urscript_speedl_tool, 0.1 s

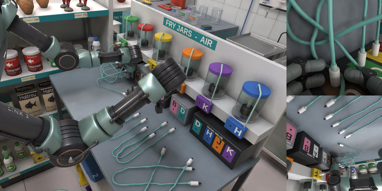R 53 445 618, -14 75 65, -98 0 -21, 126, tips 0 -75 146, 12 74 147, -12 74 147. L -56 627 1091, -20 77 61, -33 -64 69, 25, tips 0 22 130, 12 -20 131, -12 -20 131. Base. Camera 1516, 4 59 81, 100 -7 0

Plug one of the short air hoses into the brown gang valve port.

speedl(in_tool([0.000, 0.000, 0.000, 0.00, 0.00, 0.00]), a=5) # right
rq_move(0) # right
set_thumb([0.000, 0.000, 0.000]) # right
set_index([0.000, 0.000, 0.000]) # right
set_middle([0.000, 0.000, 0.000]) # right
speedl(in_tool([0.034, -0.001, -0.054, 0.00, 0.00, 0.00]), a=5) # left
rq_move(202) # left
set_thumb([0.000, 0.000, 0.000]) # left
set_index([0.000, 0.000, 0.000]) # left
set_middle([0.000, 0.000, 0.000]) # left
set_base([0.000, 0.000, 0.00])
